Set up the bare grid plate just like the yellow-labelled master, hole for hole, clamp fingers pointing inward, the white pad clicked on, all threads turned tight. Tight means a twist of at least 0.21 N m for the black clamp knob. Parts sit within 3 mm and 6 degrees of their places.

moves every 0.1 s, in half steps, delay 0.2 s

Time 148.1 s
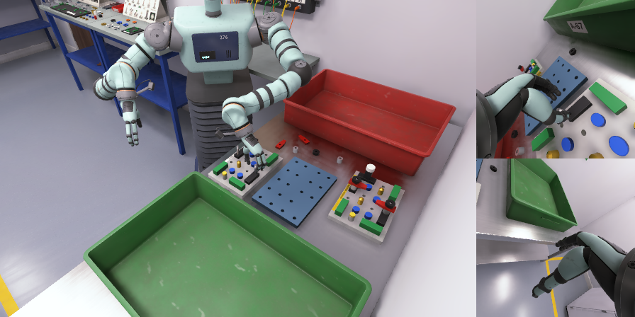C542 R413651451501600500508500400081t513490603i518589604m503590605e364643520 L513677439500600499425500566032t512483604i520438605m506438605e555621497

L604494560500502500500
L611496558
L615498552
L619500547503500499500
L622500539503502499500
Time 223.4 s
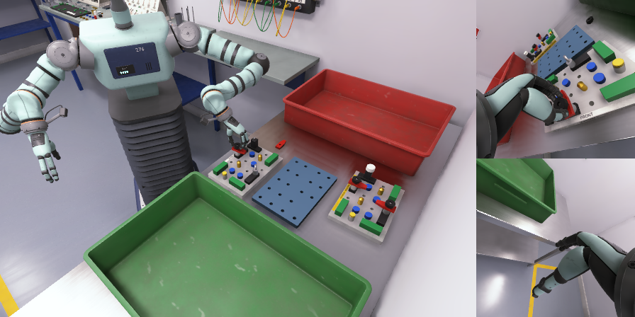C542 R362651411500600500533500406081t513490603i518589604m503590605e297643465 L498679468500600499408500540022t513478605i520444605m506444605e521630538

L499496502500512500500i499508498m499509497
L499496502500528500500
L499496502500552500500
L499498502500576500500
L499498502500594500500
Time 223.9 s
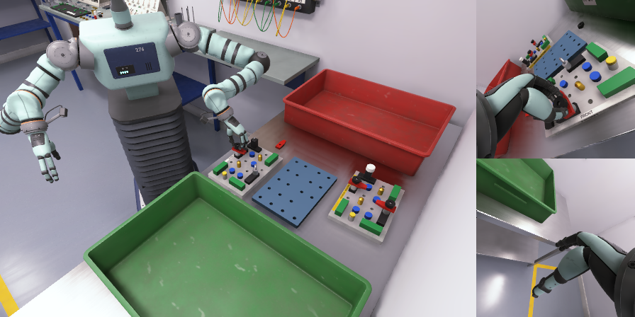C542 R362651411500600500533500406081t513490603i518589604m503590605e297643465 L498679468500600500416500554019t514477604i520445605m505444605e521630541

L499498502500606500500
L499498502499608502500
L499498504499606502500t499485495
L501498503499600502500
L502496501499594502500
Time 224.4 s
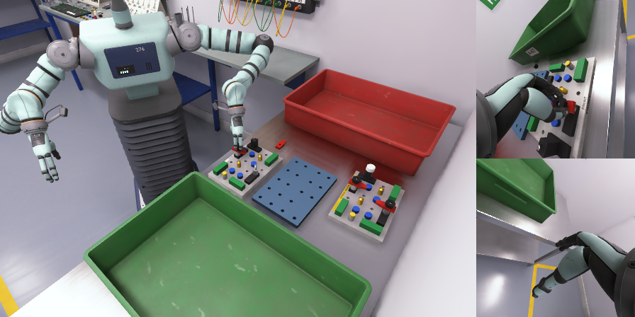C542 R362650411500600500533500406081t513490603i518589604m503590605e297643465 L498679468501600501492499600019t514477604i520445605m505445605e526618556

L502496501499596502500
L500496500499604502500
L497496501499608502500
L497496501499606502500
L498496499501594503500
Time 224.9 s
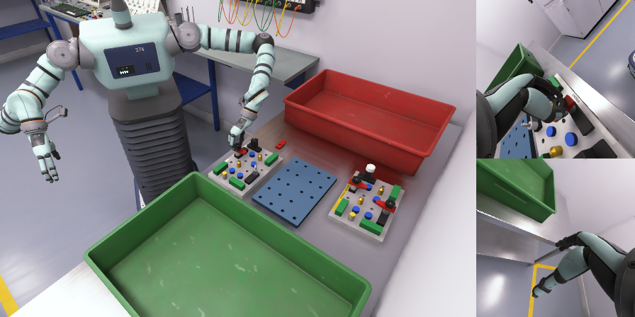C542 R362650411500600500533500406081t513490603i518589604m503590605e297643465 L498679468501600500576499565019t513477604i521445605m505445605e526615553

L498496499502578501500i498507498m500508497
L496496501502556501500t499493498i499503499m500504498
L496496501500534500500t500501500i501500500m500499500
L497496501501510498500i501499500
L499496502501488498500t500501500i500498500m500498500
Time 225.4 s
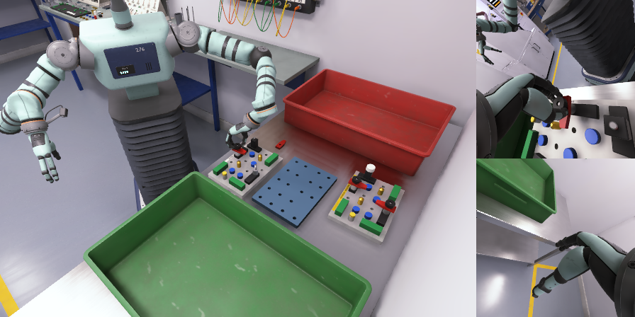C542 R362651411500600500533500406081t513490603i518589604m503590605e297643465 L498679468500600499600500500020t513478604i520445605m505444605e522623537

L499496502500462500500t500501500i500498500m500498500
L497496503500436500500t500503500i500496500m500497500
L499498504500414500500t499505500i500495500m500495500e515476560
L501498503499400502500
L501498503499396502500i499497500m501497500
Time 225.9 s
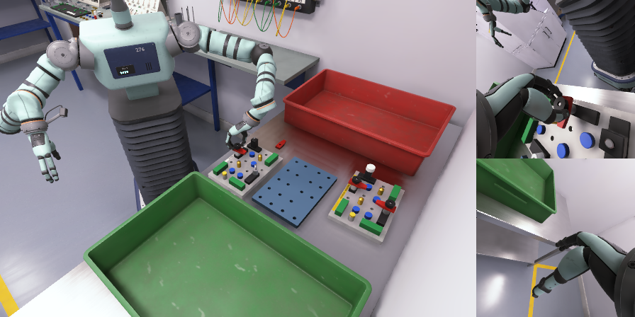C542 R362651411500600500533500406081t513490603i518589604m503590605e297643465 L498679468501600500595499532027t514481604i521441605m505441605e524622542

L499498502498400499500t500501500
L497496503498404499500
L495496502497410501500
L495496502497412501500e498530512
L497496501498404499500
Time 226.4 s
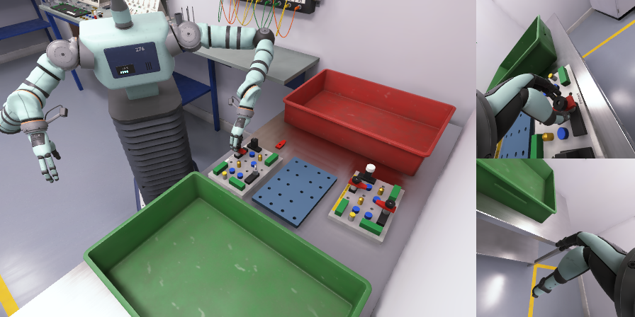C542 R362651411500600500533500406081t513490603i518589604m503590605e297643465 L498680468501600501530499595034t513484604i520438605m506437605e526611555

L502496501498394499500
L501496498499392497500
L500496500499394497500t500498500i500501500m500502500
L497496501499408497500t500495500i500505500m500505500
L498494499501426496500m500505500
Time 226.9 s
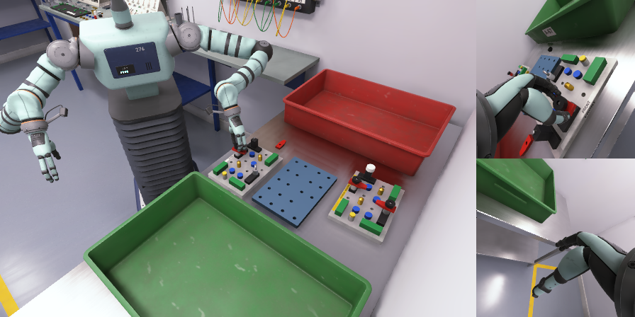C542 R362650411500600500533500406081t513490603i518589604m503590605e297643465 L498680468498600500440499580034t513484604i520438605m506437605e525623552

L500496500501450496500t500495500i500505500m500505500
L499496502501470496500t500496500i500505500m500505500
L499496502501486498500t500496500i500505500m499500500
Lt500499500i500501500m500501500
Lt501492498i499503499m500504498
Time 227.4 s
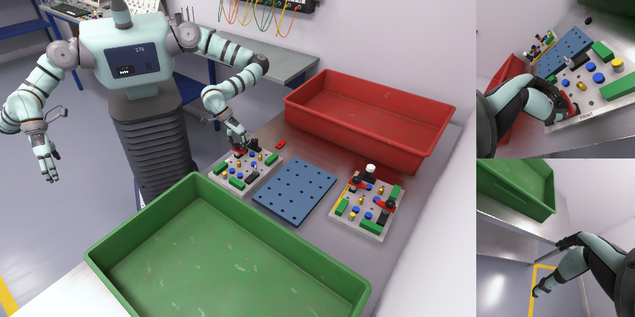C542 R362651411500600500533500406081t513490603i518589604m503590605e297643465 L498679468500600499408500540023t513479605i520443605m506443606e520631539

Lt501489497i499504498m500506498
Lt501491498m500505498
L499498502500510500500t501490497i499505498
L499498502500522500500t501489497i499506499m500506498
L499498502500544500500
L499498502500568500500i499507499
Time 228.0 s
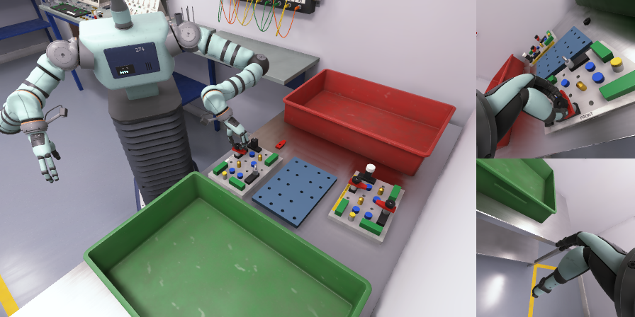C542 R362651411500600500533500406081t513490603i518589604m503590605e297643465 L498679468500600500410500545021t513477604i520444605m505444605e520631539

L499498502500590500500t501487497m500507498
L499498502500604500500t501485496i499508498
L497498503499608502500
L497498503501608503500
L499498502499602502500
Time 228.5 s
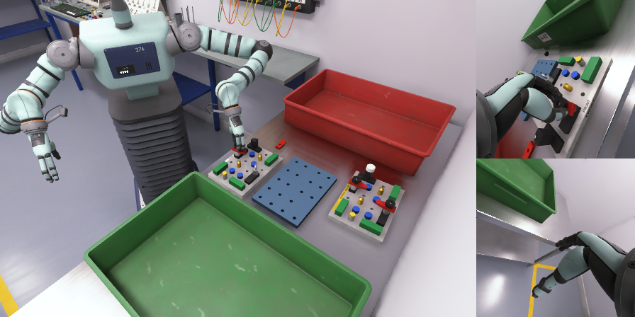C542 R362650411500600500533500406081t513490603i518589604m503590605e297643465 L498679468501600501466499594020t513477604i520444605m506444605e525623553

L502498501499594502500
L504498501499594502500
L500498500499602502500
L497496501499606502500
L497496501501606503500
